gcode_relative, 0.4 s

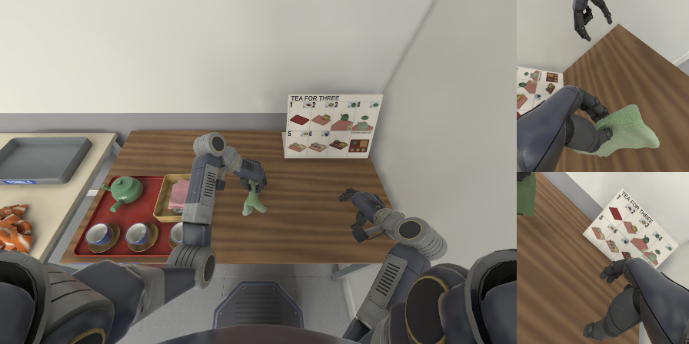R 366 -297 171, 15 3 -99, 98 15 16, 79, tips 15 0 125, 24 93 126, 6 94 126, -10 40 66, -21 40 59. L 457 18 170, 0 1 -100, -2 100 1, 6, tips 15 -38 124, 23 -59 125, 6 -58 124, -11 -42 56, -22 -41 51. Base. Head 0 54. Camera 105 -1 766, 58 0 -81, 0 -100 0

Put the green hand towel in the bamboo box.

T1 G91 G1 X0.0 Y0.0 Z0.0 A0.0 B0.0 C0.0 S79.2
T2 G91 G1 X16.2 Y27.6 Z3.2 A0.0 B0.0 C0.0 S0.0
